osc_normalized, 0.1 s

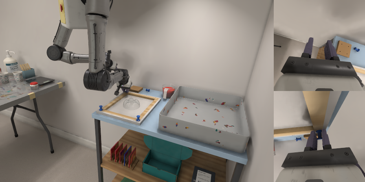R 286 34 41, 38 42 -82, -74 67 1, 17. L 242 187 153, 53 58 -61, 74 -67 0, 36. Base. Camera -182 -1059 518, 42 83 -38, 90 -44 3

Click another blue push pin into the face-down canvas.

[0.000, 0.000, 0.000, 0.000, 0.000, 0.000, 0.22, 0.000, 0.000, 0.000, 0.000, 0.000, 0.000, 0.23, 0.000, 0.000, 0.000]
